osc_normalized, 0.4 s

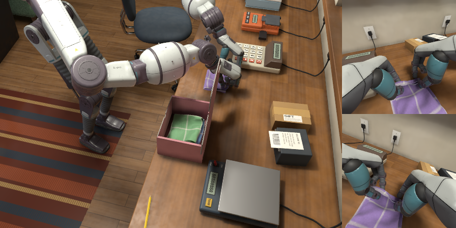R 800 14 787, -6 24 -97, 98 19 -2, 6, tips 21 40 153, 24 77 154, 9 54 93. L 783 89 787, 7 -41 -91, -98 -19 1, 0, tips 22 -47 152, 24 -76 154, 9 -54 93. Base. Camera 1004 -1024 1743, -28 60 -75, 91 42 0

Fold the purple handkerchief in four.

[0.022, 0.002, 0.085, 0.020, -0.069, -0.009, 0.70, 0.000, -0.027, 0.000, -0.002, 0.029, -0.001, 0.000, 0.000, 0.000, 0.025, 0.006, 0.086, 0.010, -0.075, -0.001, 0.69, -0.007, 0.068, 0.006, -0.004, -0.018, 0.014, 0.000, 0.000, 0.000, 0.000, 0.000, 0.000]
